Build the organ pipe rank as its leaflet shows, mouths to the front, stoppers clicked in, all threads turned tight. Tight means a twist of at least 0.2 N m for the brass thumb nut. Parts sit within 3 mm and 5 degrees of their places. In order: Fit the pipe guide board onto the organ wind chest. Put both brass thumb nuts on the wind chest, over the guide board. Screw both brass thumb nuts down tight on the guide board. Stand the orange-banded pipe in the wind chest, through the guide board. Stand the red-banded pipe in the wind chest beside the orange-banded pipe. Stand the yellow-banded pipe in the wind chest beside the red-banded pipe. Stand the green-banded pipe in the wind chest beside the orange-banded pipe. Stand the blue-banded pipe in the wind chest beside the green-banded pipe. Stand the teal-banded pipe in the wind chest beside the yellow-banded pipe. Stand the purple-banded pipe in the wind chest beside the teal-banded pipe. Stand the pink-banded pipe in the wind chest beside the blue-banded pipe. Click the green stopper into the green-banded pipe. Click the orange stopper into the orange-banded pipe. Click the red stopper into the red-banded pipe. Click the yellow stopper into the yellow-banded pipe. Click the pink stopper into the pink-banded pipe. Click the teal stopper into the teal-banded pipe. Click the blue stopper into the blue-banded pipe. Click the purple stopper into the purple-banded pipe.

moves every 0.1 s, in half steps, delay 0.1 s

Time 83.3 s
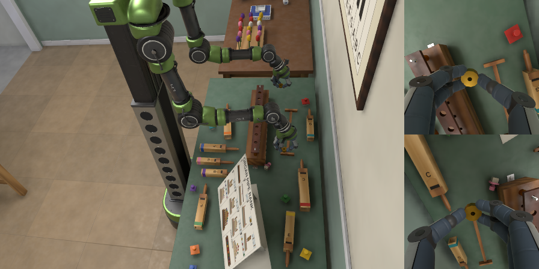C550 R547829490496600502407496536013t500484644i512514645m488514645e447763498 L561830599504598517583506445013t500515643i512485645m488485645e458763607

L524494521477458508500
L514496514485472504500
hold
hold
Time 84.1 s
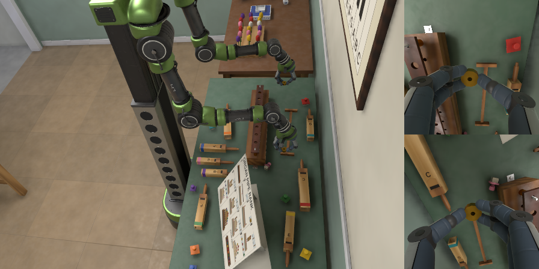C550 R547829490496600502407496536013t500484644i512514645m488514645e447763498 L565829602497600502595504469013t500515643i512485645m488485645e464763607

B463514499
B452518499
B447520499
B447519498
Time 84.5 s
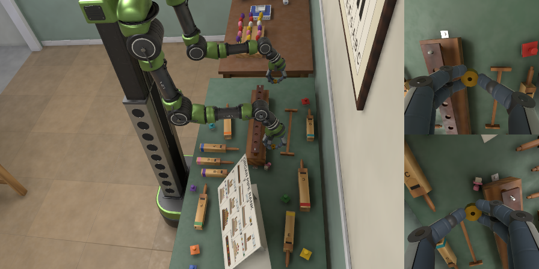C550 R532829497496600502407495536013t500484644i512514645m488514645e434763505 L550829610496600502595504468013t500515643i512485645m488485645e451763614

B454517498
B466513499
B482507500
L511504494500500502500
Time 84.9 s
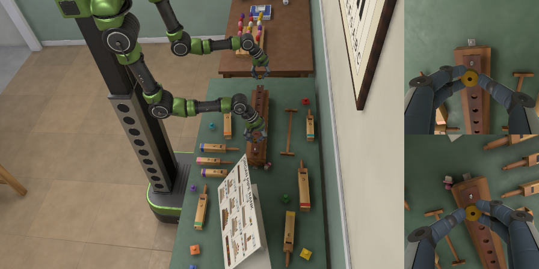C550 R514828507497600501407496536013t500484644i512514645m488514645e417763515 L533829620497600501595503468013t500515643i512485645m488485645e435763624

hold
hold
hold
hold
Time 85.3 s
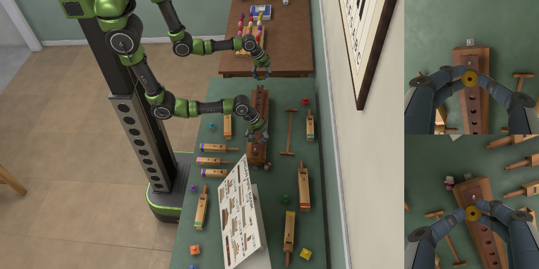C550 R517830506496600502407495536013t500484644i512514645m488514645e416763515 L536830619496600502595504468013t500515643i512485645m488485645e434763625

L488494504
hold
hold
hold
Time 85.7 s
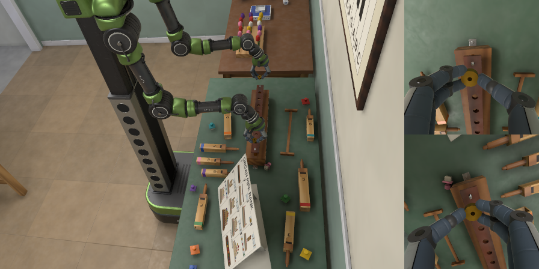C550 R515829507496600501407496536013t500484644i512514645m488514645e415763515 L534829620497600501595504468013t500515643i512485645m488485645e433763625

hold
hold
hold
R494516501 L494516501
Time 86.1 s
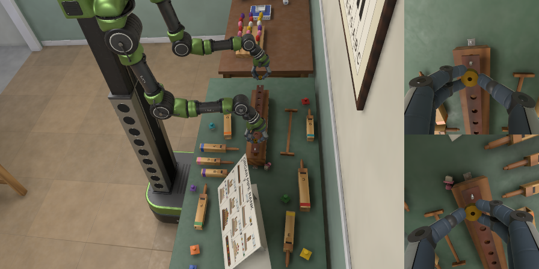C550 R516829506496600502407496536013t500484644i512514645m488514645e416763515 L534829619496600502595504468013t500515643i512485645m488485645e434763625

R494536501 L494536501
R496554501 L496554499
R496554501 L496554499
R498538500 L496538499
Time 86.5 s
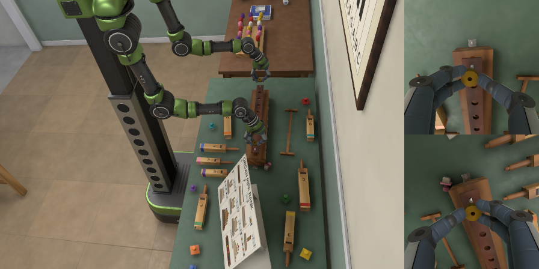C550 R515835507496600502407495536013t500484644i512514645m488514645e416762515 L534835619496600502595504468013t500515643i512485645m488485645e434763625

Li500522489m500522490
R496504501
hold
L498498500
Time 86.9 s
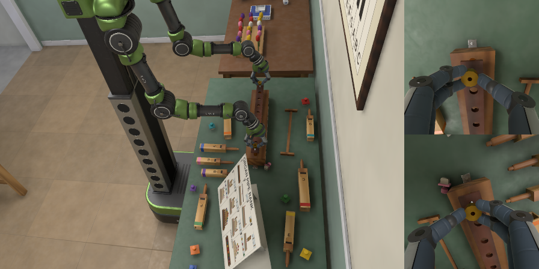C550 R515839507496600502407496536013t500484644i512514645m488514645e417762515 L533839619496600502595504468013t500515643i512485645m488485645e434762625

hold
R500502498 L502502500
R502504498500500498500 L504506497
R502508498 L504508497
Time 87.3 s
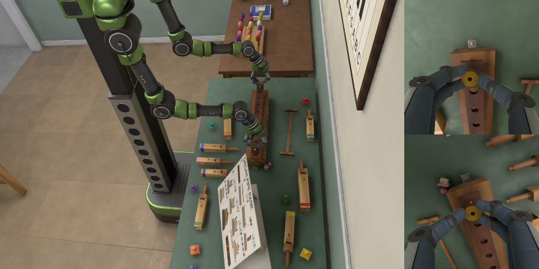C550 R515839507496600502407496536013t500484644i512514645m488514645e417762515 L534840619496600502595504468013t500515643i512485645m488485645e435762625

R500508500 L502508498
R498508500 L498508498
R498506500 L496508501
R498508500 L496508501
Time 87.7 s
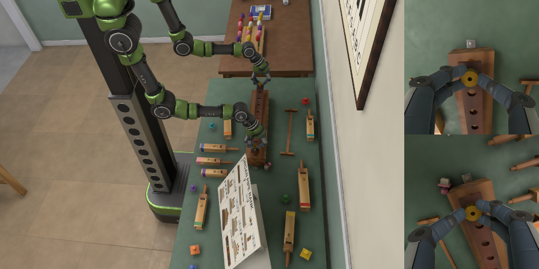C550 R515841507497600501407496536013t500484644i512514645m488514645e417762515 L534841619496600502595504468013t500515643i512485645m488485645e436762624

R498508500 L498508500
R498508500 L498508500
R498506500 L500506500
hold
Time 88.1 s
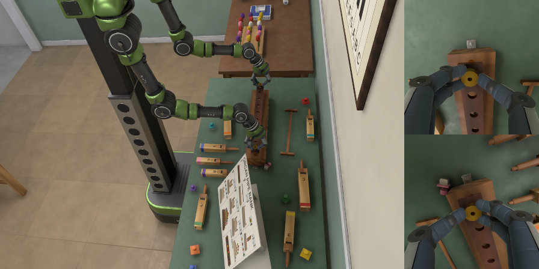C550 R515843507497600501407496536013t500484644i512514645m488514645e418762515 L534843619496600502595504468013t500515643i512485645m488485645e436762624

hold
hold
hold
R498500498500522500500 L500500498500522502500
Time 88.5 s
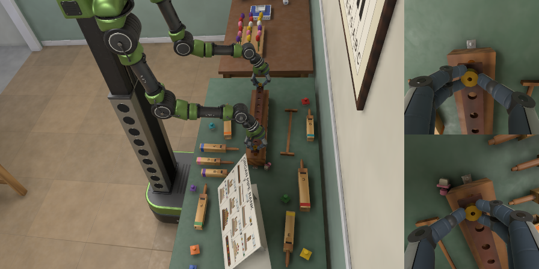C550 R515843507497600501407497536013t500484644i512514645m488514645e418762515 L534843619496600502595504468013t500515643i512485645m488485645e436762625

R498500498500548500500 L498500498500548502500
R498502498500586500500t500525487i500479490m500479490 L498500498500586502500
R496502499500612500500 L495502497500614500500
R496500499498632500500 L495502497500632500500
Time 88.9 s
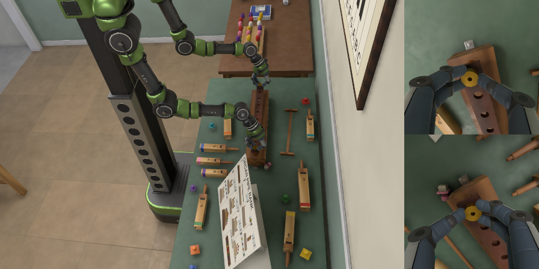C550 R515843506497600503422496563013t500484644i512514645m488514645e419762516 L534843619496600504580506441013t500515643i512485645m488485645e438762625

R496500499498638500500 L495500497498638500500
R496500501498640500500 L496500499498640500500
R496500501498640500500 L496500499498640500500
R496500501498640502500 L496500499498640502500
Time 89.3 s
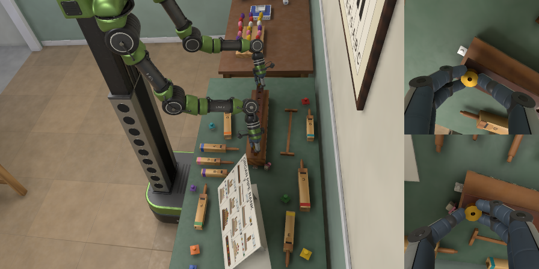C550 R515843506500600504490496599013t500484643i512514645m488514645e429759517 L533843619500600506514506401013t500515643i512485645m488485645e448759627

R496500501500640502500 L496500501500640502500
R496500503500640502500 L496502501500640502500
R496500503500640502500 L496500501500640502500
R498500502500640502500 L496500503500640502500
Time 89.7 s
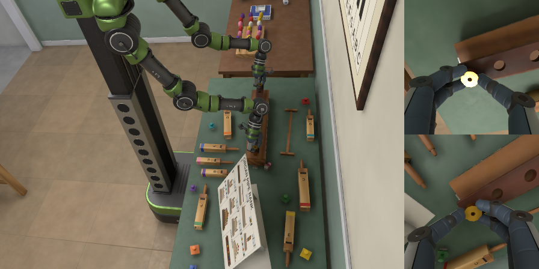C550 R514843506503600502565496576013t500484643i512514645m488515645e443754517 L533843619504600504438506422013t500515643i512485645m488485645e460755627

R498500502502640502500 L496500503502640502500
R498500502502640502500 L496500503502640502500
R498500502502642502500 L498500502502640502500
R500502502502642502500 L498502502502640502500
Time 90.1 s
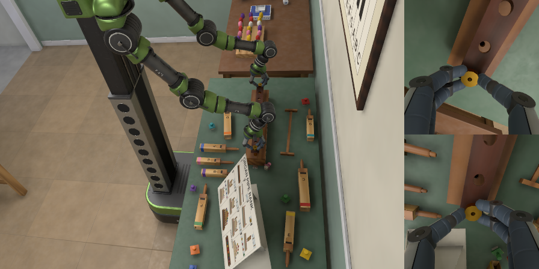C550 R514843507503600499600496494013t500484643i512514645m488514645e452749512 L533843619506600499400506501013t500515643i512485645m488485645e468750623

R500502502502642500500 L498502502502640500500
R500500502504640499500 L500502502504640499500
R500500502504640497500 L500500502504642499500
R502502500504640497500 L500502502504642499500
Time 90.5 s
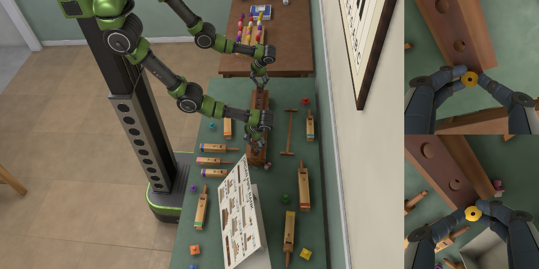C550 R515843507502600497572496431013t500484643i512514645m488515645e449751509 L533843620504600495425506566013t500515643i512485645m488485645e466752620

R502502500502640498500 L502502502502642498500
R502502500502642498500 L502502502502640498500
R502502500502642498500 L502502500502640498500
R502502498502642498500 L502502500502640498500
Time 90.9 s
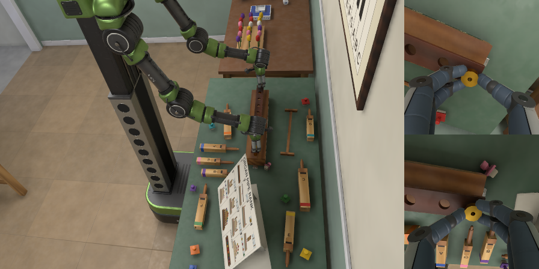C550 R515843507499600496489496401013t500484643i512514645m488514645e434758509 L533843620499600494507506600013t500515643i512485645m488486645e452758619

R502502498502640498500 L502502498502640498500
R500502498502640498500 L502502498502640498500
R500502498499636496500 L502502498501638496500
R500500498499618496500 L502502498499618496500
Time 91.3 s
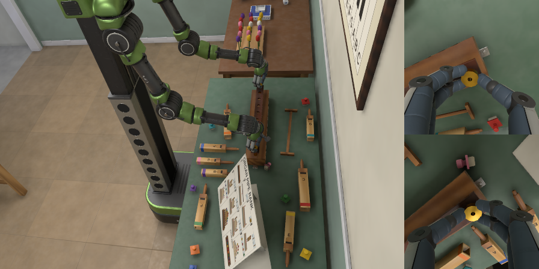C550 R515843507496600498420496440013t500484643i512514645m488514645e422761512 L534843620494600497577506563013t500515643i512485645m488486645e442761622

R500500498499592496500 L500500498499592496500
R500500498499556496500 L500500500499556496500
R500500500500528498500 L500500500
R500500500500510498500
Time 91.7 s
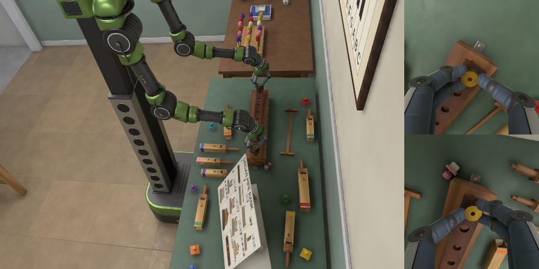C550 R515843507497600499403497476013t500484643i512514645m488515645e418762514 L534843619495600499596505528013t500515643i512485645m488485645e438762623

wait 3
Rt500513495i500489496m500489496 Lt500487495i500511495m500512495
Rt500499500i500499500m500499500 Lt500501500i500501500m500501500
R498500498t500498500i500501500m500501500 Lt500502500i500499500m500499500
Rt500497500i500502500m500502500 Lt500503500i500498500m500498500
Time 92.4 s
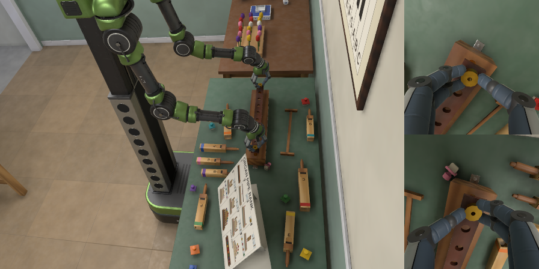C550 R515843507497600499402497478016t500483644i512516646m488516646e418762514 L534843619495600499596505526016t500516644i512483645m488484645e437762623

Rt500497500i500503500m500503500 Lt500503500i500497500m500497500
Ri500503500 Li500498500
R498500500m500502500 Lt500501500
hold
R498498500500488500500 L496498501500488500500
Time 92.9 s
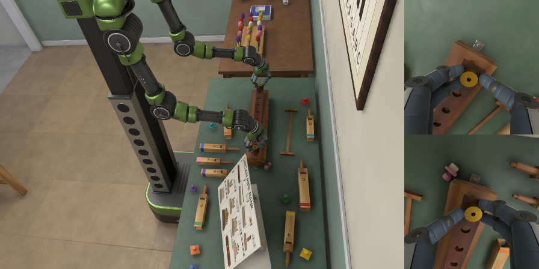C550 R515843507497600499402497478022t500480644i512519645m488519646e417762514 L534843620495600499596505526022t500520644i512480645m488481646e437762623

R498496500500466500500i500501500m500501500 L496496501500468500500
R498494502500434500500t500498501i500503501m500502501 L496496501502436500500
R496494503502400498500t500497501m500503501 L496494501502402498500t500501500i500499500m500499500
R498494502502378498500t500497501i500503501 L496494501504376497500t500503501i500498501m500497501
